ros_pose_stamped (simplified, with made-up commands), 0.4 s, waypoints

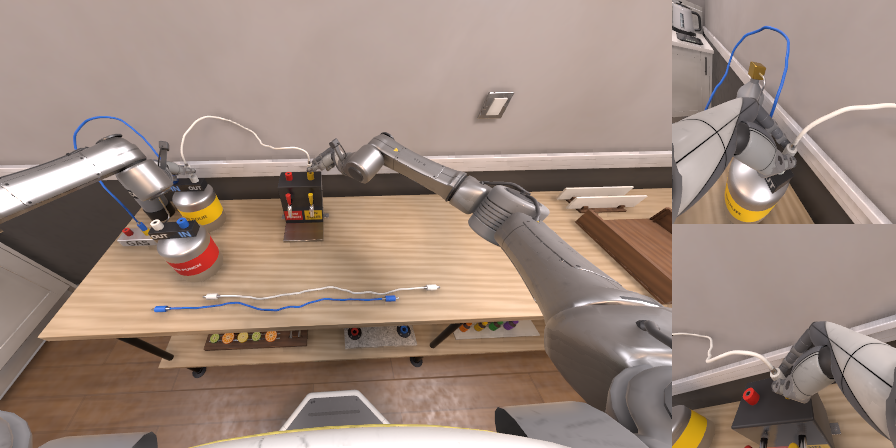R 799 42 241, 22 82 -53, 96 -26 0, 4, tips 16 34 135, 18 60 135, 7 48 67, -11 47 60. L 787 451 248, 77 -28 -57, -35 -94 -1, 4, tips 16 -34 135, 19 -61 136, 7 -49 68, -11 -47 60. Base. Camera 134 -3 664, 68 -4 -73, -5 -100 0
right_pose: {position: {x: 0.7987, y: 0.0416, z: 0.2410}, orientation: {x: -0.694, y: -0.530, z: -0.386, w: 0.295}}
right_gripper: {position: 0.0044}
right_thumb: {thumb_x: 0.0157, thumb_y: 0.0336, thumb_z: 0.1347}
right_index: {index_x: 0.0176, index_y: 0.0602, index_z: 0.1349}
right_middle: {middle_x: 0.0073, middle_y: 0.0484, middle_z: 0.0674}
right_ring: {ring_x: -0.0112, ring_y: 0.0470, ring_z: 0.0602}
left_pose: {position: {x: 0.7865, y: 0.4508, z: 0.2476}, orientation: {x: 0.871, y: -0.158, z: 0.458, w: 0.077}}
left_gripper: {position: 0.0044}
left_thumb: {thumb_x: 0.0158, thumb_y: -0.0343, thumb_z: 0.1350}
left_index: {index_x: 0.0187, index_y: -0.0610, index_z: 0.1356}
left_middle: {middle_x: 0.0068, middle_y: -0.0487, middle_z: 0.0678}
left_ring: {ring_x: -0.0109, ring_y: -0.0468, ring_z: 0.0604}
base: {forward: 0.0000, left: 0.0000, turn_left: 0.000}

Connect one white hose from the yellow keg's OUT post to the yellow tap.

right_pose: {position: {x: 0.7995, y: 0.0421, z: 0.2297}, orientation: {x: -0.696, y: -0.530, z: -0.384, w: 0.294}}
right_gripper: {position: 0.0000}
right_thumb: {thumb_x: 0.0217, thumb_y: 0.0743, thumb_z: 0.1158}
right_index: {index_x: 0.0258, index_y: 0.0232, index_z: 0.1130}
right_middle: {middle_x: 0.0073, middle_y: 0.0483, middle_z: 0.0674}
right_ring: {ring_x: -0.0111, ring_y: 0.0463, ring_z: 0.0595}
left_pose: {position: {x: 0.7870, y: 0.4508, z: 0.2372}, orientation: {x: 0.873, y: -0.158, z: 0.456, w: 0.076}}
left_gripper: {position: 0.0000}
left_thumb: {thumb_x: 0.0127, thumb_y: -0.0778, thumb_z: 0.1141}
left_index: {index_x: 0.0246, index_y: -0.0208, index_z: 0.1115}
left_middle: {middle_x: 0.0066, middle_y: -0.0486, middle_z: 0.0683}
left_ring: {ring_x: -0.0109, ring_y: -0.0471, ring_z: 0.0603}
base: {forward: 0.0001, left: -0.0001, turn_left: 0.000}
